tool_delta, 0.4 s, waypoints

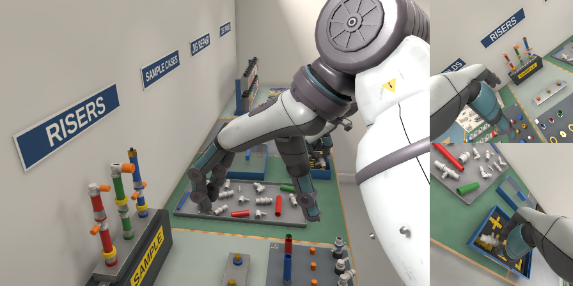R 391 640 1226, 26 94 20, -94 21 25, 1, tips 22 43 153, 24 74 155, 9 55 79. L 43 268 388, 0 100 0, 94 0 -33, 119, tips 22 14 152, 30 -130 154, 6 -130 154. Base. Camera 714, -2 41 91, 100 6 0

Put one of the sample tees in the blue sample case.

R502503523503493508499t501511496i502489497m500500500 L500499500 B500500500
